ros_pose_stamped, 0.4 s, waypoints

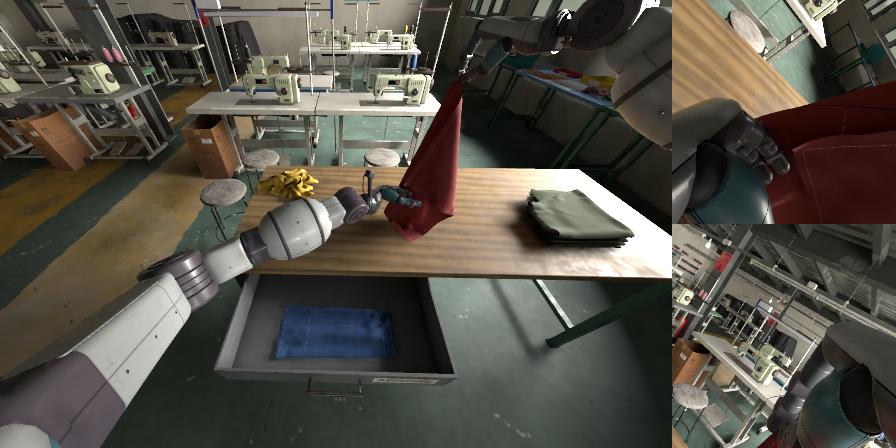R 855 -314 1333, 49 29 -82, 71 41 57, 0, tips 17 51 152, 29 59 154, 4 61 155. L 787 -255 989, -3 -98 -18, -93 -4 36, 68, tips 21 -14 153, 30 -102 154, 6 -102 155. Base. Head 0 45. Camera 184 0 1471, 71 0 -71, 0 -100 0
right_pose: {position: {x: 0.8555, y: -0.3136, z: 1.3333}, orientation: {x: 0.477, y: 0.826, z: 0.262, w: 0.145}}
right_gripper: {position: 0.0000}
right_thumb: {thumb_x: 0.0167, thumb_y: 0.0506, thumb_z: 0.1522}
right_index: {index_x: 0.0295, index_y: 0.0591, index_z: 0.1538}
right_middle: {middle_x: 0.0036, middle_y: 0.0614, middle_z: 0.1549}
left_pose: {position: {x: 0.7871, y: -0.2551, z: 0.9887}, orientation: {x: 0.629, y: -0.442, z: 0.351, w: 0.534}}
left_gripper: {position: 0.0678}
left_thumb: {thumb_x: 0.0209, thumb_y: -0.0138, thumb_z: 0.1530}
left_index: {index_x: 0.0301, index_y: -0.1016, index_z: 0.1542}
left_middle: {middle_x: 0.0056, middle_y: -0.1023, middle_z: 0.1547}
base: {forward: 0.0000, left: 0.0000, turn_left: 0.000}
head: {pan: 0.000, tilt: 0.786}

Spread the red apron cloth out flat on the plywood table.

right_pose: {position: {x: 0.8554, y: -0.3136, z: 1.3335}, orientation: {x: 0.476, y: 0.827, z: 0.262, w: 0.146}}
right_thumb: {thumb_x: 0.0261, thumb_y: 0.0848, thumb_z: 0.1360}
right_index: {index_x: 0.0283, index_y: 0.0355, index_z: 0.1422}
right_middle: {middle_x: 0.0067, middle_y: 0.0488, middle_z: 0.1480}
left_pose: {position: {x: 0.7876, y: -0.2551, z: 0.9887}, orientation: {x: 0.629, y: -0.442, z: 0.351, w: 0.534}}
left_gripper: {position: 0.0681}
left_thumb: {thumb_x: 0.0210, thumb_y: -0.0135, thumb_z: 0.1530}
left_index: {index_x: 0.0301, index_y: -0.1018, index_z: 0.1542}
left_middle: {middle_x: 0.0057, middle_y: -0.1024, middle_z: 0.1547}
